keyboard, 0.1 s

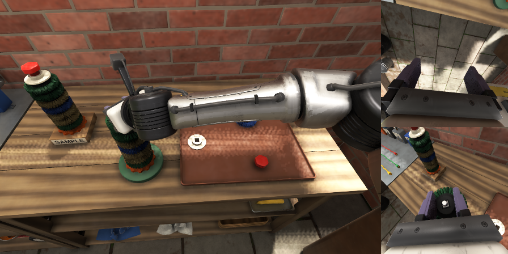R -172 322 328, -63 50 59, 68 0 73, 37. L -410 234 67, 0 100 0, 100 0 6, 94. Camera 580, 0 77 64, 100 0 0

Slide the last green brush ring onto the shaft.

R> f2 x37
